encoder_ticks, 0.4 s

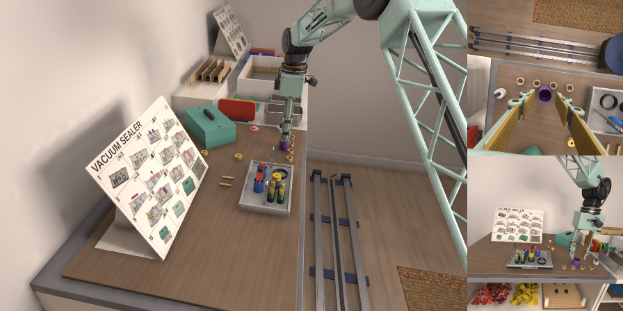R joints 66 49 71 0 60 113, 415 -866 90, 0 0 -100, -2 100 0, 58. Torso joints 69. Base. Camera 387 225 674, 17 -82 -55, -97 -22 2
2799,2607,2860,2049,2728,3330,58,69,0,0,2048

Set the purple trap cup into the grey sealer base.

2799,2619,2870,2049,2705,3331,58,69,0,0,2048
